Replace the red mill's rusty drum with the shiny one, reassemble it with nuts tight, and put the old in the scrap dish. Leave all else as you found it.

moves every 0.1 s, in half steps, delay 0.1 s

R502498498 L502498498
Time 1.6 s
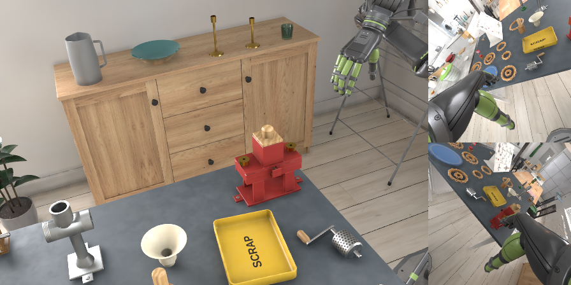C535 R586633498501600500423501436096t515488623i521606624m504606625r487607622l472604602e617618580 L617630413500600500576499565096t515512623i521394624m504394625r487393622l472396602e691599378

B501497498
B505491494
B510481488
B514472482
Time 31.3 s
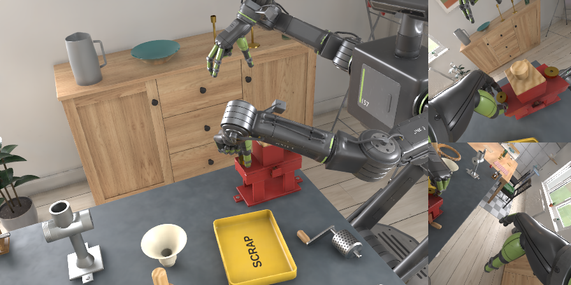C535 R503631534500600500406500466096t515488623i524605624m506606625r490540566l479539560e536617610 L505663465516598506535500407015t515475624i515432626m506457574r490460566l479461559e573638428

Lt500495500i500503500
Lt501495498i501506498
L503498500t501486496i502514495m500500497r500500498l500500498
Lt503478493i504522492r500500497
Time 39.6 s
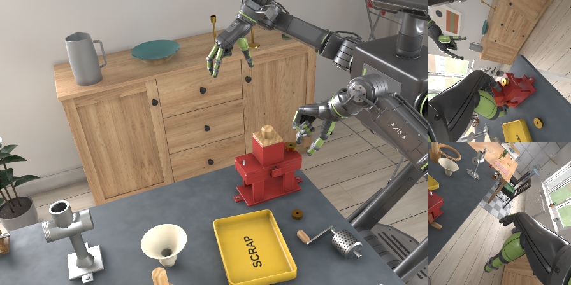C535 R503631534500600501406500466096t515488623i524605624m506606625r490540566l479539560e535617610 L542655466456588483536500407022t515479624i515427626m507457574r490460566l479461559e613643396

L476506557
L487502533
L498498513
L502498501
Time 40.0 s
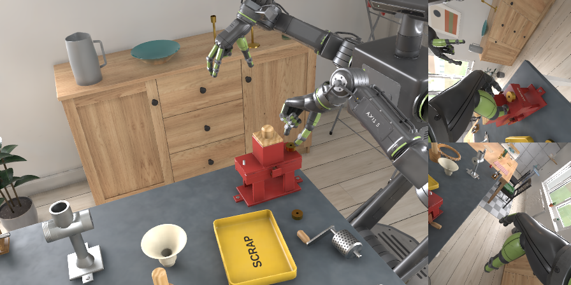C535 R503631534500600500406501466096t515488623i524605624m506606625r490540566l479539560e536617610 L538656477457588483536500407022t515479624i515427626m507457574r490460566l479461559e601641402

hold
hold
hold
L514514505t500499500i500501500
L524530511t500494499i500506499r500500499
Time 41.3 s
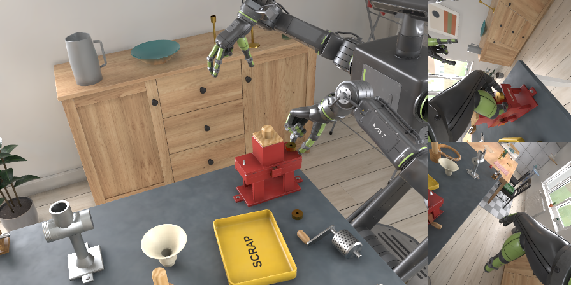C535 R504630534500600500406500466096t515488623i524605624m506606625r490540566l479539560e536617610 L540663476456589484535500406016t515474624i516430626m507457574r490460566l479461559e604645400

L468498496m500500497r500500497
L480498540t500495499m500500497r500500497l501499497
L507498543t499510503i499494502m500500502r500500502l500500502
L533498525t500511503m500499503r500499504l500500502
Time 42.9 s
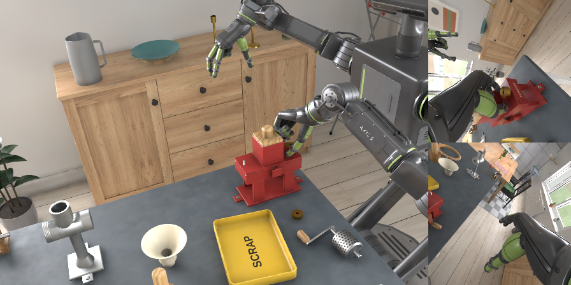C535 R503631533500600501406501466096t515488623i524605624m506606625r490540566l479539560e535617610 L532664476457589484535500407015t515474625i515433625m507456574r490460566l479461560e599645403

L542498527i500499500
L539496535t504495499i500499500
L536496502t506489499
L526498459t504486498
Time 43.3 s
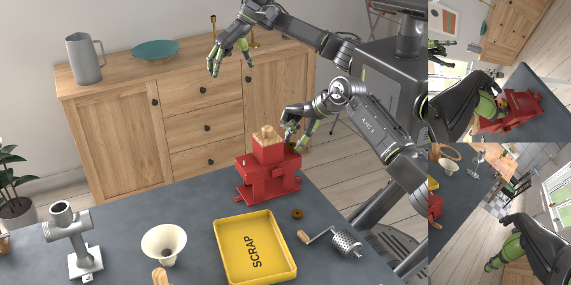C535 R503631533500600501406500466096t515488623i524605624m506606625r490540566l479539560e536617610 L539663482456588483536500407024t513484625i515433625m507456574r490460566l479461560e598644404

L498500456t501494499
L473500477t499500500
L464498475t499503501
L463498462
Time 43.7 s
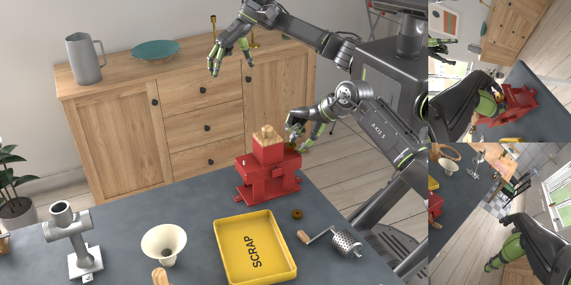C535 R504630534500600500406500466096t515488623i524605624m506606625r490540566l479539560e536617610 L540663476456588484535500406014t516471624i515430626m507456574r490460566l479461560e603645401

L468498499i500507499e481492508
L479498544
L506498545
L532498524i500499500
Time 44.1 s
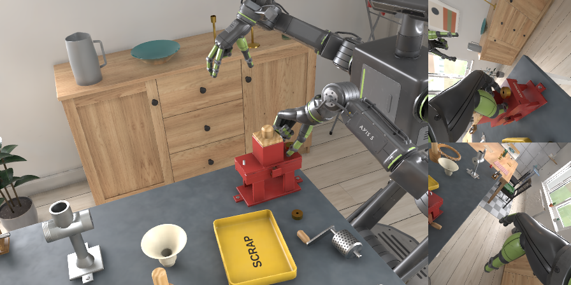C535 R503631533500600501406501466096t515488623i524605624m506606625r490540566l479539560e535617610 L532664477457589484535500407015t515474625i515433625m507456574r490460566l479461560e599645403

L542498527i500499500
L541498536t504495499
L537498501t506489499
L526498459t504486498
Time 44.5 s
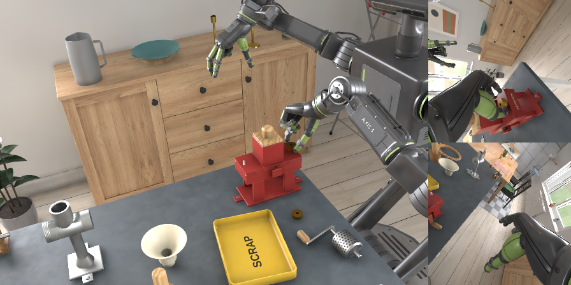C535 R503631533500600501406500466096t515488623i524605624m506606625r490540566l479539560e536617610 L539664482456588483536500407025t513484625i515432625m507456574r490460566l479461560e598643404

L498498456t501495499
L473498477t499500500
L464498475t499503501
L464498465
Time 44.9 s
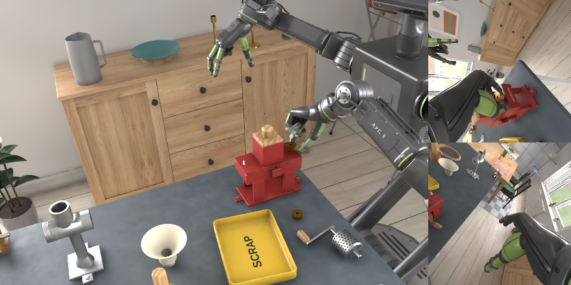C535 R503630534500600500406500466096t515488623i524605624m506606625r490540566l479539560e536617610 L540663476456588484535500406014t516472624i515429626m507456574r490460566l479461560e603645400

L468500499i500507499
L477500543i500508499
L506498545i500503500
L535496524i500500501
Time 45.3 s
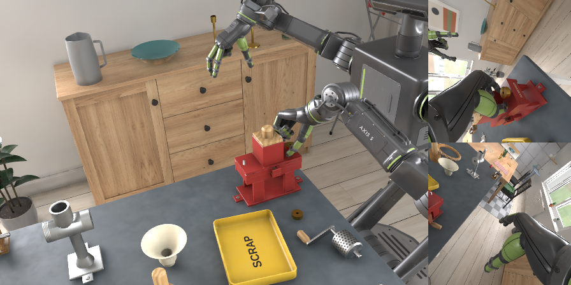C535 R503631533500600501406501466096t515488623i524605624m506606625r490540566l479539560e535617610 L532664477457589484535500407015t515475625i515433625m507456574r490460566l479461560e599645403

L542496527i500499500
L541496536t504495499e490488507
L536496502t505489498e520494487
L526498459t504487498e553506470
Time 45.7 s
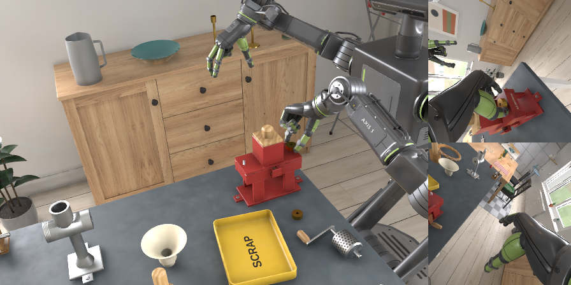C535 R503631533500600501406500466096t515488623i524605624m506606625r490540566l479539560e536617610 L539663482456588483536500407024t513484626i515433625m507456574r490460566l479461560e598644404

L498500456t501495499e536508479
L473500477t499500500e501506498
L462496474t499502501e496504502
L463498462e508502496
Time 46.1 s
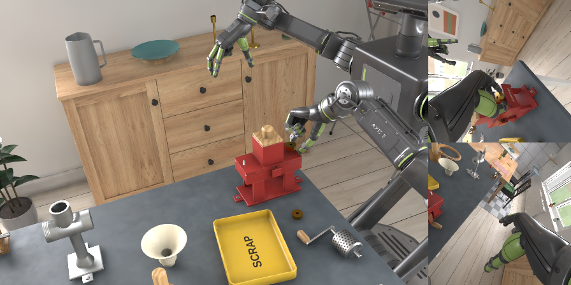C535 R503631534500600500406500466096t515488623i524605624m506606625r490540566l479539560e536617610 L540663476456589484535500406014t516472624i515430626m507456574r490460566l479461560e604645400

L468500499i500507499
L476498545i501507499
L486496545
Li500500501
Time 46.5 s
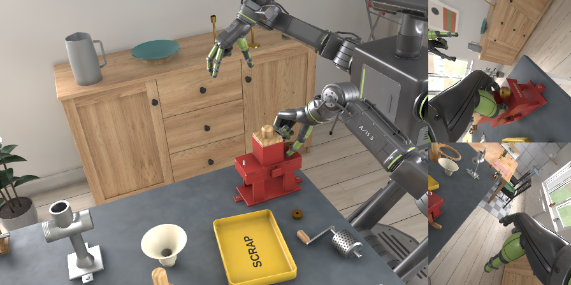C535 R503631533500600501406501466096t515488623i524605624m506606625r490540566l479539560e535617610 L532664477457589484535500407015t515474625i515433625m507456574r490460566l479461560e599645403

Li500499500
L504498501
L507498500
L523498503t500499499
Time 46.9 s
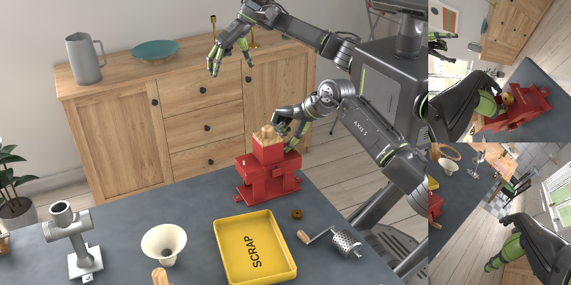C535 R503631534500600500406500466096t515488623i524605624m506606625r490540566l479539560e536617610 L531663479456588483536500407016t515475625i515433625m507456574r490460566l479461560e597644404

L540498507
L543498525t503498499
L538498536t506495499
L536498502t507489499
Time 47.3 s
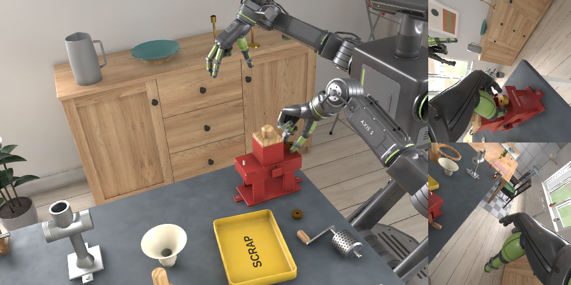C535 R503631533500600501406501466096t515488623i524605624m506606625r490540566l479539560e536617610 L537663480456588483536500407024t510483625i515432625m507456574r490460566l479461560e598644403

L526498459t505487499
L498498456t501495500
L471498475t499500500
L462498474t498502500
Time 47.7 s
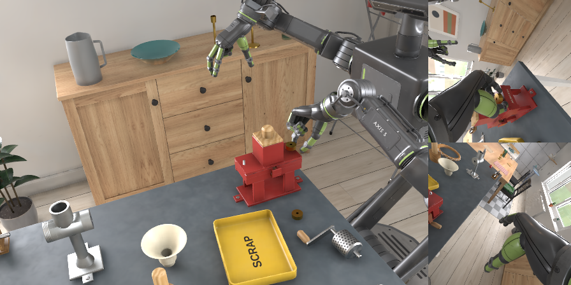C535 R503630534500600500406500466096t515488623i524605624m506606625r490540566l479539560e536617610 L541663476456588483535500407012t517472624i516432625m507456574r490460566l479461560e604645400

L464498465i499503500
L470498500
L479498544i500508499
L506498545t500501501i500503500
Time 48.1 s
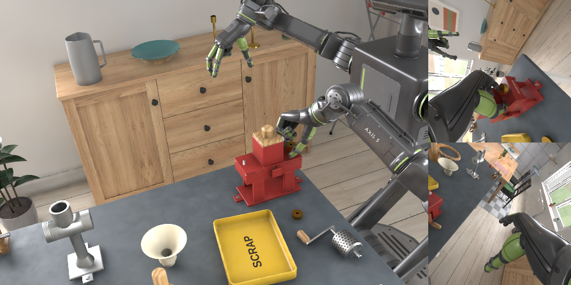C535 R503631534500600500406501466096t515488623i524605624m506606625r490540566l479539560e535617610 L534663473457589484535500406015t515473624i515431626m507456574r490460566l479461560e602646401

L532498524i500501500
L542498527t502498500i500499500e500490500
L541496536e491488506
L536496502t506489499e517498491
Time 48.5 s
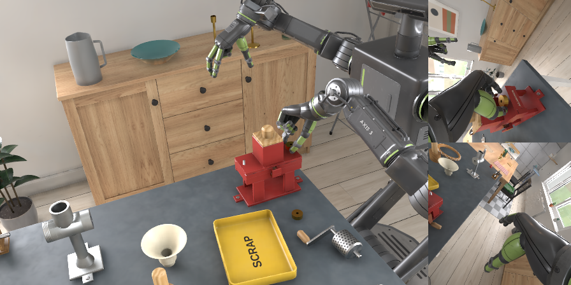C535 R503631533500600501406501466096t515488623i524605624m506606625r490540566l479539560e536617610 L537664480456588483536500407023t510483625i515433625m507456574r490460566l479461560e598644403

L526498459t505487498e552508472
L498498456t502495499e537508478
L473500477t499500500e502506497
L464500475e498502499
